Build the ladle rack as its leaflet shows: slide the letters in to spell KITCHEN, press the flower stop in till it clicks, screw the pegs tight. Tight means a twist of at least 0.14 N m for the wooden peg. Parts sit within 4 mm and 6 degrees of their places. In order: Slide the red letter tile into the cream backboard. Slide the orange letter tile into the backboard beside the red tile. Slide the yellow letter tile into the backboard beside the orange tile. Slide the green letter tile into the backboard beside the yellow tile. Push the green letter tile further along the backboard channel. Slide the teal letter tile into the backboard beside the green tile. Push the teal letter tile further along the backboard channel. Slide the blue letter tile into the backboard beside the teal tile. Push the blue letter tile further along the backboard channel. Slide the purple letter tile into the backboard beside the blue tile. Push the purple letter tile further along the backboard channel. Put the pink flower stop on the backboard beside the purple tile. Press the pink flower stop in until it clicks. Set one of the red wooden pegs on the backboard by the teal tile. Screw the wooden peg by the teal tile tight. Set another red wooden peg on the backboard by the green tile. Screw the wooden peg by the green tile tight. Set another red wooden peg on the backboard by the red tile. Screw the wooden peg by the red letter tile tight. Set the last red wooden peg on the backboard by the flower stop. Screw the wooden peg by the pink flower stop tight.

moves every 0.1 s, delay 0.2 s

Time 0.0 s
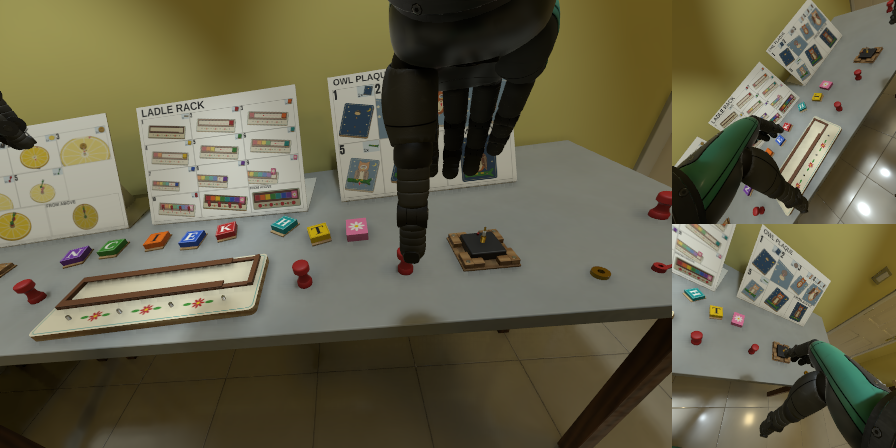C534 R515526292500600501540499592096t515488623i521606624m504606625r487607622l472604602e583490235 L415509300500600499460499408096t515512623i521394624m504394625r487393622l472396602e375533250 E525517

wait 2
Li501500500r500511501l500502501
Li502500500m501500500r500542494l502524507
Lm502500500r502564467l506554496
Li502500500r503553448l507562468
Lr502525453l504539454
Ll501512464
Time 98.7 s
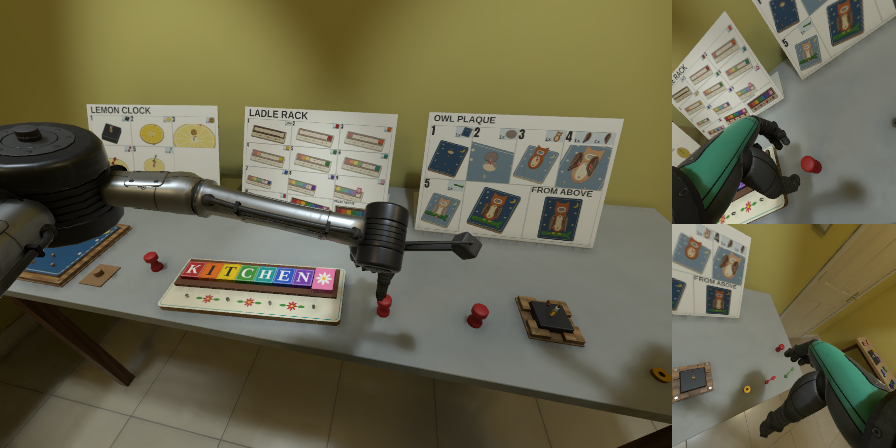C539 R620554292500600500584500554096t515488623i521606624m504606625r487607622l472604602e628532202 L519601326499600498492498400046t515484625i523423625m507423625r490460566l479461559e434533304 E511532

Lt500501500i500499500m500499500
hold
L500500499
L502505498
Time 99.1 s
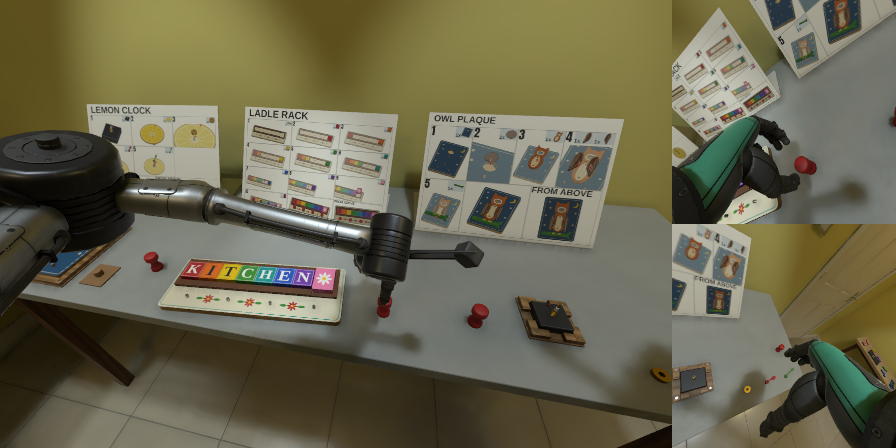C539 R620554292500600500584500554096t515488623i521606624m504606625r487607622l472604602e628532202 L520603325500600499492499400046t515484625i524422625m506423625r490460566l479461559e434534304 E511532

L503510496501500500500
L503514496
L502516497t500497500i500503500m500503500
L501514499t500491500i500509500m500509500
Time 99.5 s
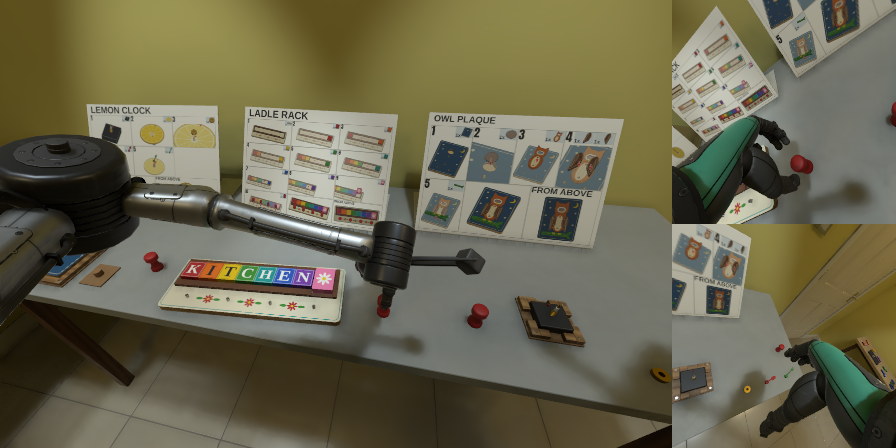C539 R620554292500600500584500554096t515488623i521606624m504606625r487607622l472604602e628532202 L521607324500600499492499400046t515484625i524422625m506423625r490460566l479461559e436536304 E511532

L500510500t500488500i500512500m500512500e502502500
L499506500t500488500i500513500m500512500
L500503500t500498499i500502499m500501499
Lt500493498i500504499m500504499r500500499l500500499
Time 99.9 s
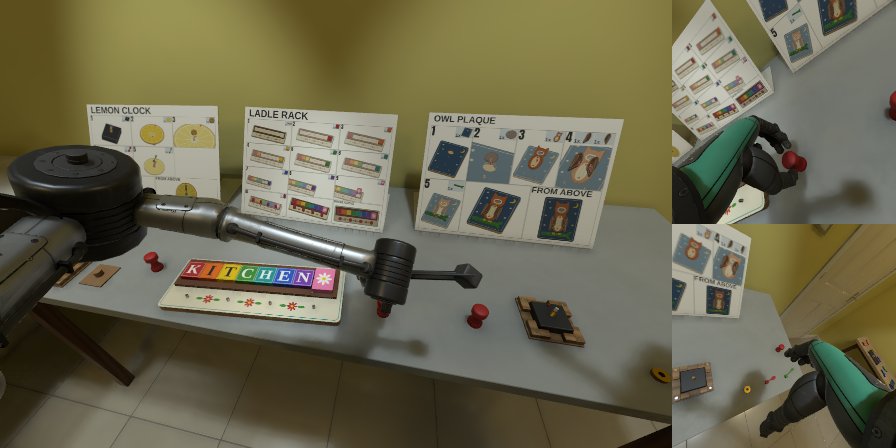C539 R620554292500600500584500554096t515488623i521606624m504606625r487607622l472604602e628532202 L521611324500600500492500400024t515473625i524434626m506434626r490460566l479461559e437538304 E511532

L500501500t501487496i499506498m500505498r500500497l500500497
Lt501483495i499509498m499508497
Lr500500497
L499498500t502485496i499509498m499507498r500500497l501499498
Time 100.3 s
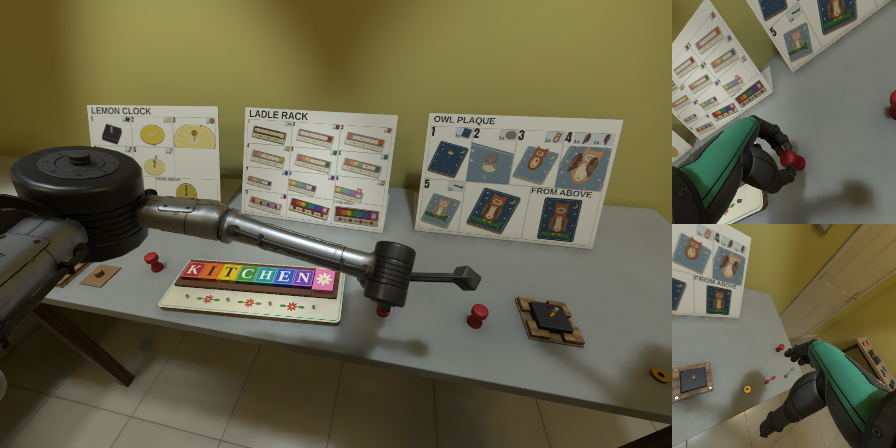C539 R620554292500600500584500554096t515488623i521606624m504606625r487607622l472604602e628532202 L521612324500600499492499400020t515471624i524435625m506436625r490460564l479460557e437538304 E511532

L499487500500499499500m500506498l501499498
L496474500500497499500r500500497l501499498
L482465501500489500500i498509497r500499497l500500498e486483498
L465464501500481501500e479482496
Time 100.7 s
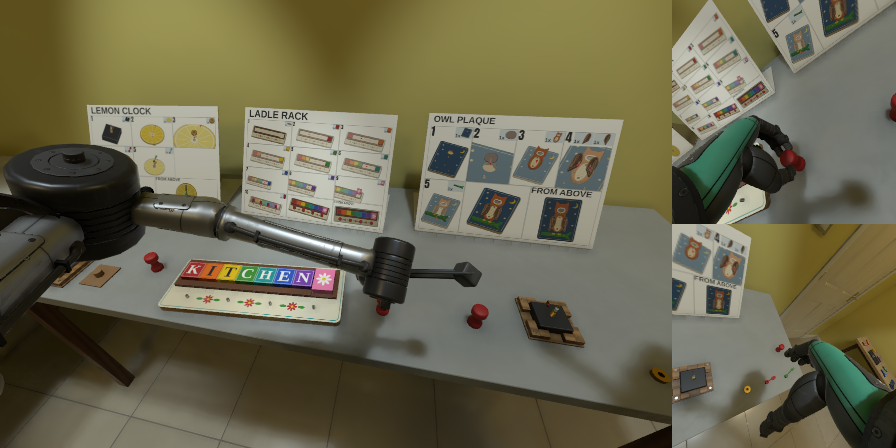C539 R620554292500600500584500554096t515488623i521606624m504606625r487607622l472604602e628532202 L521607324501600499494500400019t515470624i524436625m506437625r490460561l479460555e435536304 E511532

L451472502499476500500r500499497l500500498e471486493
L444484503499475500500e465493490
L440493504499476501500e462497487
L440497503499478501500r500499499l500499499e461499484
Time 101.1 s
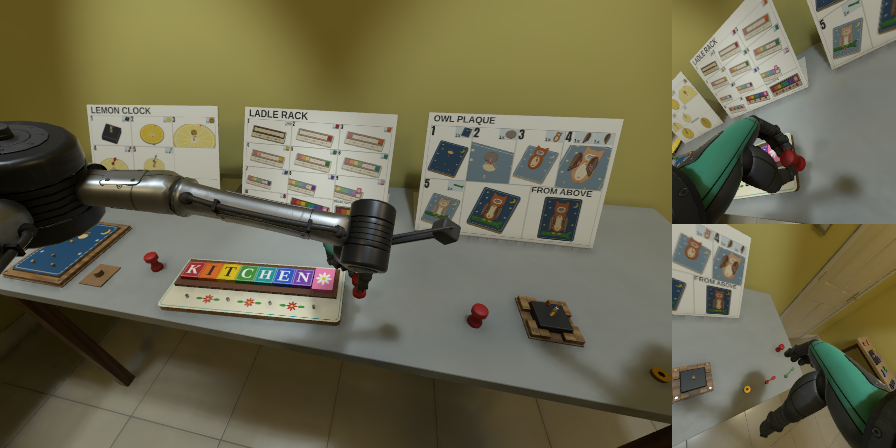C539 R620554292500600500584500554096t515488623i521606624m504606625r487607622l472604602e628532202 L503596325501600500524499403019t515470624i524436625m506437624r490459557l478459552e424530301 E511532

L439500503500486501500e455501478
L440502503500494501500e450502471
L444507503r499499499e453503468
L452512502
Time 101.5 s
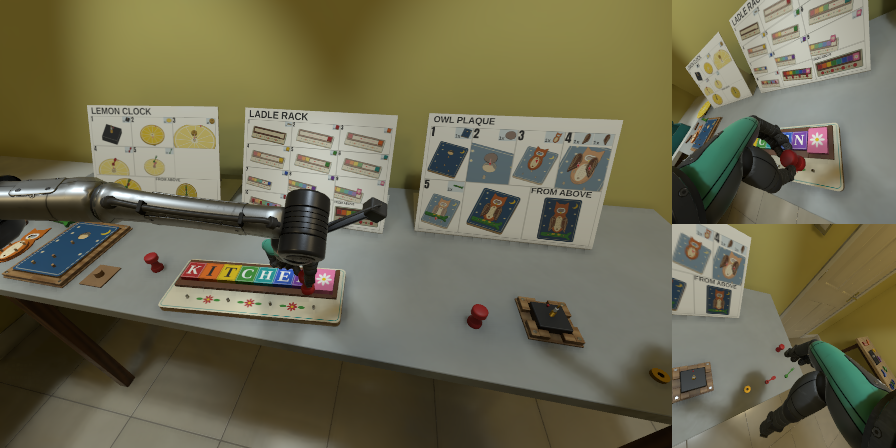C539 R620554292500600500584500554096t515488623i521606624m504606625r487607622l472604602e628532202 L479595327501600499543499410019t515470624i524436625m506437624r490458557l478459551e405531292 E511532

L468517501
L483518501500500501500
L494513501
hold
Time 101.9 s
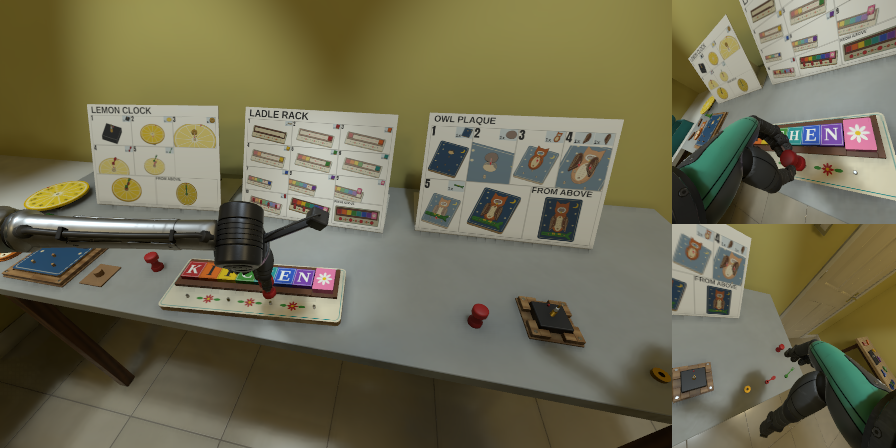C539 R620554292500600500584500554096t515488623i521606624m504606625r487607622l472604602e628532202 L465601327501600499543499410019t515470624i524436625m506437624r489458556l478458551e395533283 E511532

hold
hold
L503501497502500501500
L506503496504500502500
L505504497
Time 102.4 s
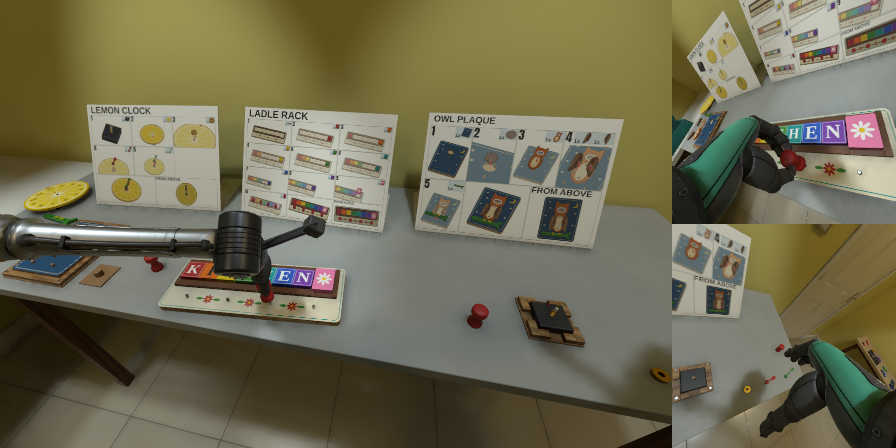C539 R620554292500600500584500554096t515488623i521606624m504606625r487607622l472604602e628532202 L464603327500600499543499410019t515470624i524436625m506437624r489458556l478458551e395534283 E511532

L502504499502500501500
L499504500
L498504500500500500500
L498504501
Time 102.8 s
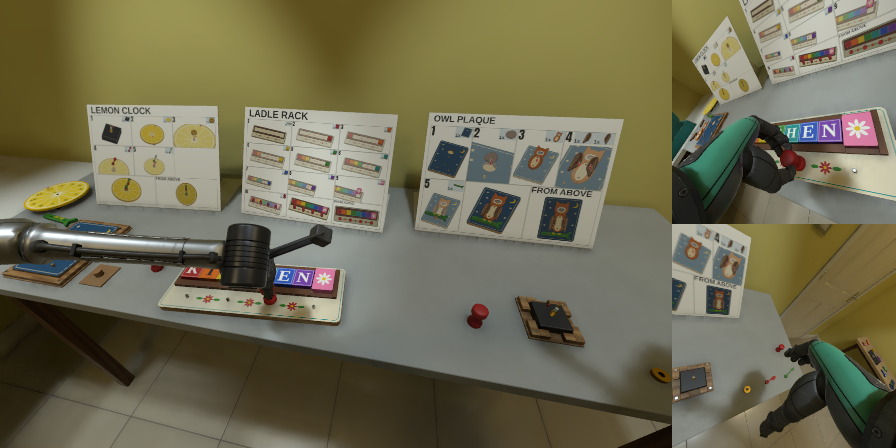C539 R620554292500600500584500554096t515488623i521606624m504606625r487607622l472604602e628532202 L466604326498600503543504410019t515470624i524436625m506437624r489457556l478458551e396535285 E511532

L498504501
L498503500
L498502500
L500503500
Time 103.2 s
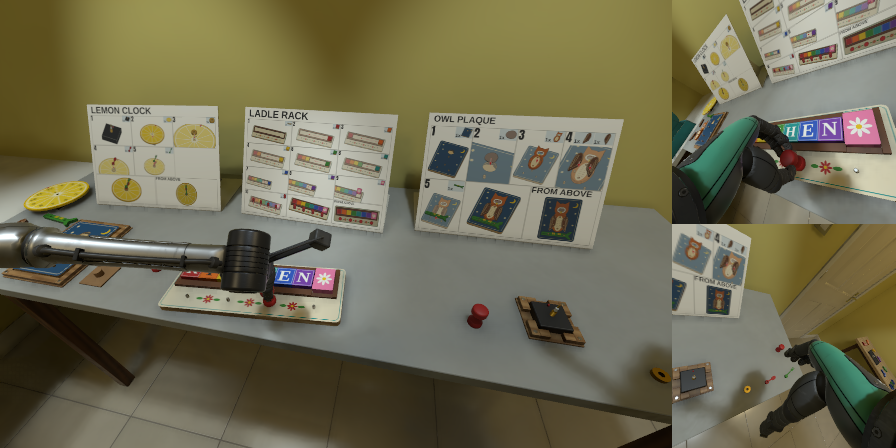C539 R620554292500600500584500554096t515488623i521606624m504606625r487607622l472604602e628532202 L465606327498600503543503410019t515470624i524436625m506437624r489457556l478458551e396535284 E511532

L501503500
L501502500
hold
Lt501488497m500504499
